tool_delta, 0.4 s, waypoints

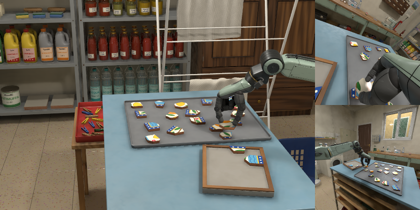R 260 679 1464, -5 100 -6, -89 -1 45, 20, tips 20 29 149, 20 81 151, 8 54 76, -14 52 68. Base. Camera 758, 0 39 92, 100 -1 0

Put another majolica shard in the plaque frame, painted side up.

R603438508507502430485t502521494i504479494m500499501r500499501
